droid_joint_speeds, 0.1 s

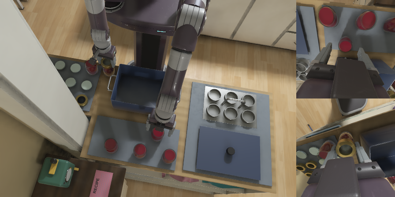R joints -6 16 31 128 1 5 -169, 302 -164 98, 0 0 -100, 11 99 0, 59. L joints -6 49 12 72 -1 36 0, 595 138 122, 18 -1 -98, -10 -99 -1, 84. Torso joints 828. Base. Camera 869 96 1080, -39 -3 -92, -18 98 4

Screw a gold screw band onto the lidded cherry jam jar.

[0.03, 0.10, -0.03, 0.03, 0.24, -0.14, 0.78, 0.47, 0.00, 0.02, -0.01, -0.02, 0.00, 0.01, 0.00, 0.10, 0.000, 0.000, 0.000, 0.00]
